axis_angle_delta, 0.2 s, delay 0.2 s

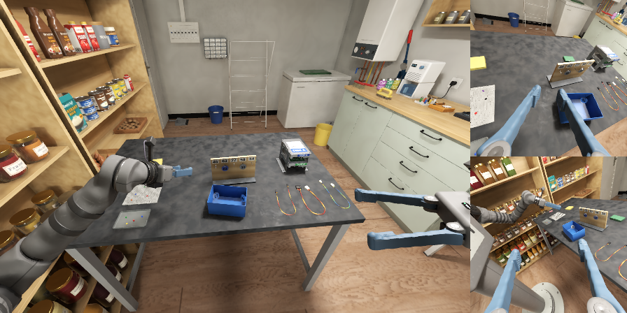R 370 -238 307, 22 91 -36, 95 -29 -15, 124. L 604 255 188, 77 -25 -58, -23 -97 11, 36. Camera 108 9 623, 81 8 -58, 10 -99 0

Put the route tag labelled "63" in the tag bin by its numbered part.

right position: 0.0 0.0 0.0; rotation: 0.86 -0.39 -0.34 0.2
left position: 4.0 -3.9 -2.2; rotation: 0.19 0.58 0.79 8.7
